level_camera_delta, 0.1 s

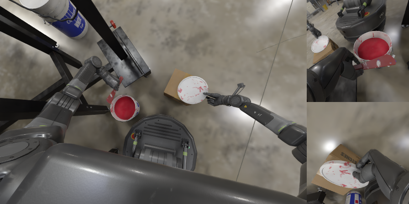R 303 773 113, -79 47 40, 42 88 -21, 0, tips 15 28 123, 22 42 123, 5 43 123, -10 43 56, -22 42 51. L -360 730 165, -13 98 -17, -79 0 62, 9, tips 16 -29 124, 15 -62 125, 7 -45 62, -10 -43 56, -22 -42 51. Camera 977, -10 99 8, 100 10 0

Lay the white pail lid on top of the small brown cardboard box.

R484520508500500499500t501515496i499496499m500495497r500499500l501499501 L500500500500500500491t504471489i506528487m500500500r500499500l500500500
